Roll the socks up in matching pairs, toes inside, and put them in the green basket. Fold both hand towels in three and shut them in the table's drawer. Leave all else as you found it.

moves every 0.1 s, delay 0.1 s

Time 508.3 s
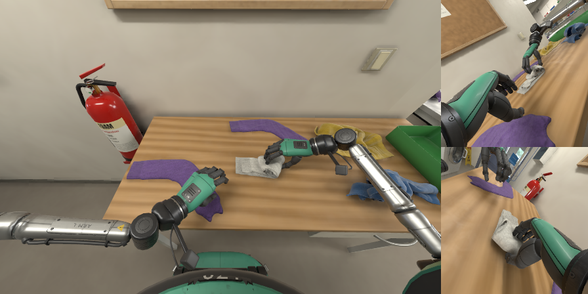C549 R555619328472596506407471522043t516523623i521579625m504581625r488580622l473581609e607586241 L500609300541579546447561442044t515483625i521424625m504424625r487424621l472421609e386560259 E500543

R498501500501500503500t500509498i500490499m500492499r500493500l500493500
R498501500501500503500i500493499m500493500r500493500l500494500
R498501500501500503500t500503500i500495499m500495500r500494500l500495500
R498501501501500503500t500501501i500496500r500495500l500496500
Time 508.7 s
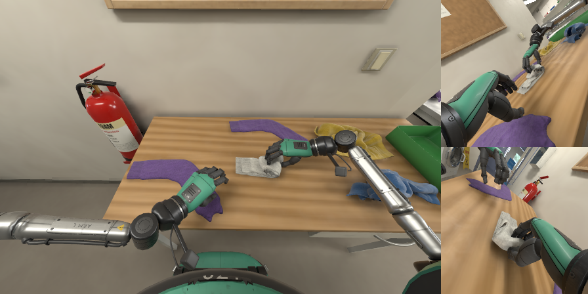C549 R553619328467594507408466521023t516533621i521570624m504571624r488570622l472572609e605587241 L500609300541579546447561442044t515483625i521424625m504424625r487424621l472421609e386560259 E500543

R499502501501500504500i500496500m500497500r500496500l500496500
R499502500501500504500t500503500i500495500m500496500r500497500l500496500
R498501500501500505500t500505499i500495499m500496500r500497500l500497500
R498501501501500505500t500508498i500494499m500495500l500497500
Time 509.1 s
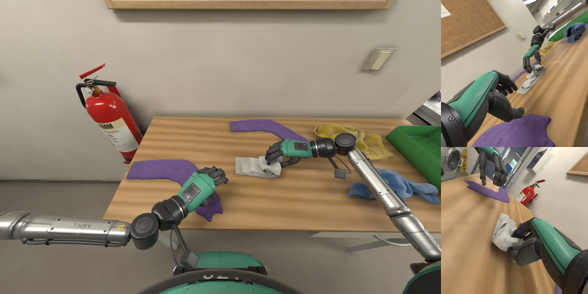C549 R553619328462592509410461521020t516533623i521567625m504568624r488565622l472567609e604589240 L500609300541579546447561442044t515483625i521424625m504424625r487424621l472421609e386560259 E500543

R498502501501500506500t500508498i500494499m500495500r500497500l500497500
R498502500501500506500t500508498i500493499m500495499
R499501500501500507500t500507498i500493499r500497500l500498500
R499502500502500508500t500508498m500495499r500497500l500498500
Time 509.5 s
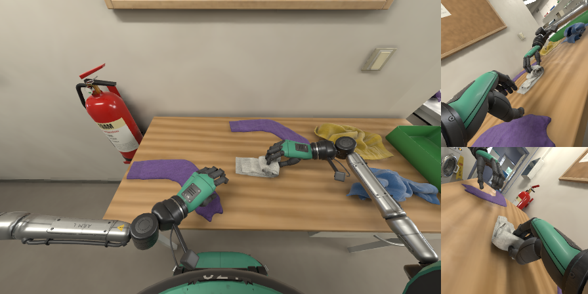C549 R552619328453588510414452520012t516537622i521564625m504564625r488562622l472564609e602590240 L500609300541579546447561442044t515483625i521424625m504424625r487424621l472421609e386560259 E500543

R498502500502500509500i500493498l500497500
R499502500502500511500t501508498r500498500
R499502500503500511500t501508497i500492498m500496499r500498500l500498500
R499502500502500508500
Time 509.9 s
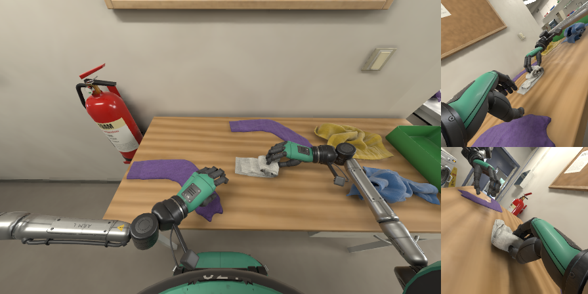C549 R551619329441580513423439518009t516539622i521563625m504562625r488560622l472561609e599593239 L500609300541579546447561442044t515483625i521424625m504424625r487424621l472421609e386560259 E500543

Rt500509497i499492498m501496499r500498500
R499501500l500499500
hold
Ri500491498m500496499
R499502500
Rr500499500l501499500
Rt501510497m500495498r500498500
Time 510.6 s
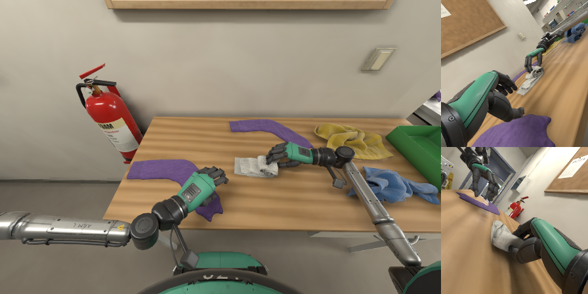C549 R551619329437576514426435517008t516539622i521562625m504561625r487558622l472560609e597595239 L500609300541579546447561442044t515483625i521424625m504424625r487424621l472421609e386560259 E500543

hold
Ri499491497l500499500
hold
hold
hold
hold
R499502500
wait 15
R499501500500500499500
R498498501499500496500
R497495501498500493500
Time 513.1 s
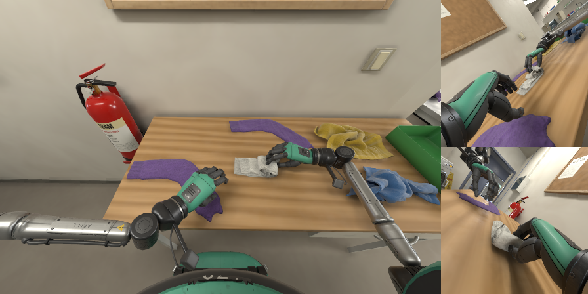C549 R551619329437577514425436517008t516539622i520562625m504561625r487557622l473558609e597595239 L500609300541579546447561442044t515483625i521424625m504424625r487424621l472421609e386560259 E500543

R497491500498500490500i500491497
R497488501498500488500
R496487501497499487500t501511496
R495487501497499486500m500496499
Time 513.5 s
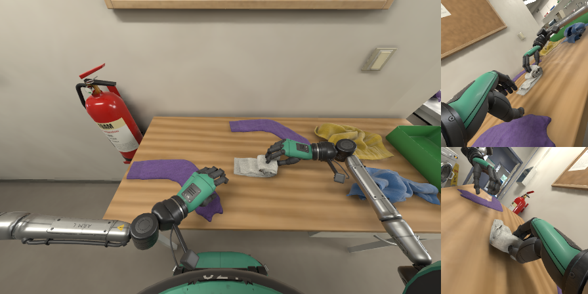C549 R550617329449585512417447519008t516538623i521561625m504560625r487557622l473558609e601592239 L500609300541579546447561442044t515483625i521424625m504424625r487424621l472421609e386560259 E500543

R494488501498499486500
R494489501498499486500r500499499
R493489500497498487500i500491498l500499500
R492489500497498487500m500496499
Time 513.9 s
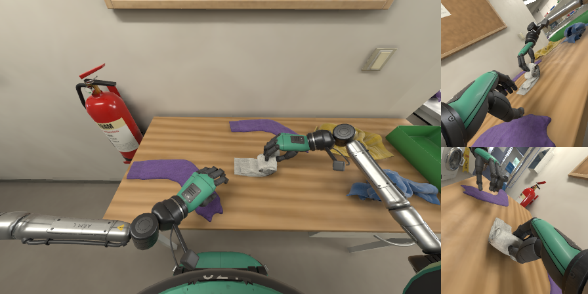C549 R548612329468594508408467519008t516538623i521561625m504559625r487556622l473558609e605587244 L500609300541579546447561442044t515483625i521424625m504424625r487424621l472421609e386560259 E500543

R491490501498497487500r500499500
R490491501498497486500t500513496i499491497m500496499
R489493501497498486500r500498500l500499500
R489495501497498487500i499491497m501495498
